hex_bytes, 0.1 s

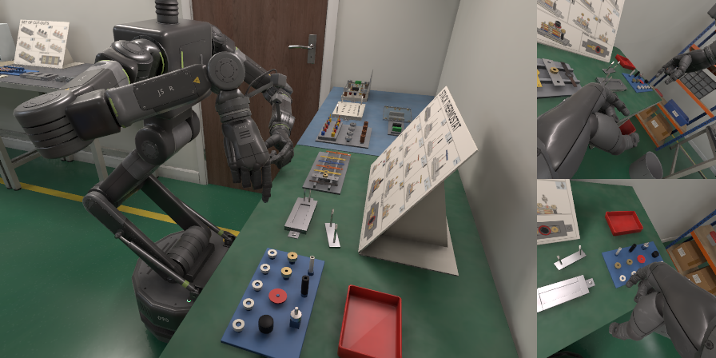R -18 355 602, 5 97 25, 36 21 -91, 46, tips 15 5 124, 15 88 126, 6 43 74, -10 40 66, -21 39 60. L -8 421 850, -67 21 -72, -73 0 68, 19, tips 15 -23 125, 15 -71 125, 6 -44 74, -10 -40 66, -21 -39 60. Base. Camera 491, 1 50 87, 100 -1 0

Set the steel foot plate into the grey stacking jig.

84F7EB7ED7DA7E37EB8608008008008008008008008008008008008008008008007FC7FD7FB800800800CB4800800800800800800800800800800800800800800800800800800
